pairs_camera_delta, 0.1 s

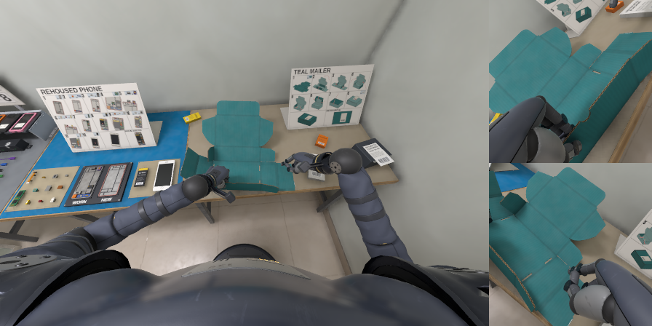R 181 45 625, -18 64 75, -27 -76 59, 0, tips 32 78 94, 28 106 124, 5 40 64, -10 37 59, -22 38 55. L -85 88 691, 2 49 87, -38 81 -44, 0, tips 17 -40 123, 21 -53 126, 4 -48 124, -11 -44 120, -28 -49 109. Base. Head 1 57. Camera 1509, 0 -54 -84

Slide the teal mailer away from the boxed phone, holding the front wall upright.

R: position x=+0 y=+0 z=+1 thumb thumb_x=+0 thumb_y=+0 thumb_z=+0 index index_x=+1 index_y=+3 index_z=-2 middle middle_x=+0 middle_y=+0 middle_z=+0 ring ring_x=+0 ring_y=+0 ring_z=+0 little little_x=+0 little_y=+0 little_z=+1 | L: position x=+0 y=+4 z=+8 rotation rx=-0.2 ry=-0.1 rz=+0.1 thumb thumb_x=+1 thumb_y=-29 thumb_z=-15 index index_x=-2 index_y=+23 index_z=-11 middle middle_x=+1 middle_y=+5 middle_z=-3 ring ring_x=-1 ring_y=+1 ring_z=+0 little little_x=+0 little_y=+0 little_z=+0 | base forward=+0 left=+0 turn_left=+0.0 | head pan=-0.2 tilt=-0.1
